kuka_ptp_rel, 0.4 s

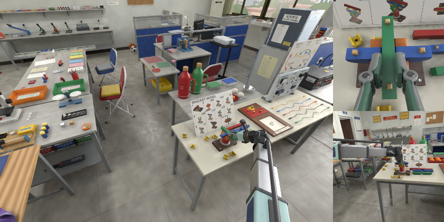R joints 4 80 148 112 -130 55 -74, 873 86 144, 51 59 -62, 76 -65 0, 19. Torso joints 704. Base. Camera 33 206 926, 71 32 -63, 42 -91 0

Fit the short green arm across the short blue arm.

PTP_REL {A1 0.00, A2 -0.18, A3 0.2, A4 0.2, A5 0.10, A6 -0.12, A7 -0.17}
GRIP(0.3)
